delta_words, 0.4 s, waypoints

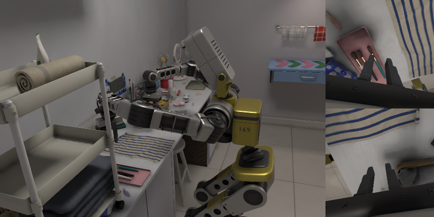R -97 613 1474, -2 100 -3, -93 -1 38, 26. L -268 613 1152, 0 100 -1, 86 0 52, 26. Base. Camera 1492, -2 37 93, 100 6 0

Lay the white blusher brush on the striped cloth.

R right 13 up 3 near 2 tipaway 0 L right 3 down 1 near 13 tipaway 1 ccw 4 close 1 B500500500
